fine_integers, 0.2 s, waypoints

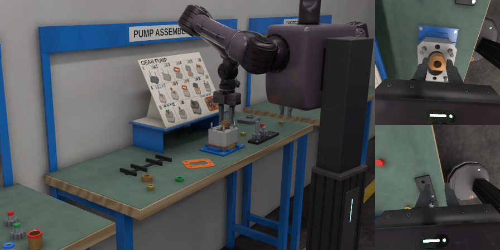R 392 -339 961, 0 1 -100, -100 -9 0, 30. L 431 6 972, 1 0 -100, -97 -22 -1, 38. Base. Camera -903 1316 1444, 75 -62 -26, -64 -77 1
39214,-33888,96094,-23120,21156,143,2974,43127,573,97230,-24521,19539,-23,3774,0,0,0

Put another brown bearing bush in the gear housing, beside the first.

39209,-33688,96100,-23124,21155,142,2974,43100,657,97215,-24526,19539,-21,2166,2,-11,3
